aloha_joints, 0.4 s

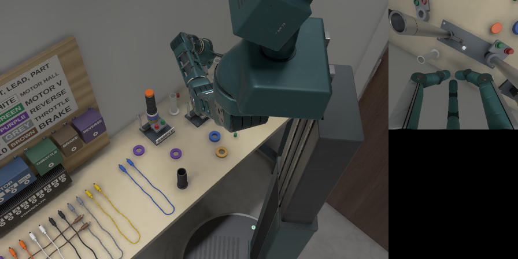R joints 67 37 59 -48 -75 -106, 203 -550 177, -11 -20 -97, 70 68 -21, 12, tips 0 -16 150, 11 7 149, -12 7 150. Torso joints 811. Base. Camera 126 556 1338, 6 -57 -82, -99 -10 -1
[1.163, 0.644, 1.035, -0.844, -1.307, -1.845, 0.08, 0.000, -0.016, 0.150, 0.011, 0.007, 0.149, -0.012, 0.007, 0.150, 0.811, 0.000, 0.000, 0.000]

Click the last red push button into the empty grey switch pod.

[1.151, 0.686, 0.936, -0.815, -1.167, -1.888, 0.18, 0.000, -0.022, 0.153, 0.018, 0.011, 0.152, -0.018, 0.011, 0.153, 0.811, 0.000, 0.000, 0.000]
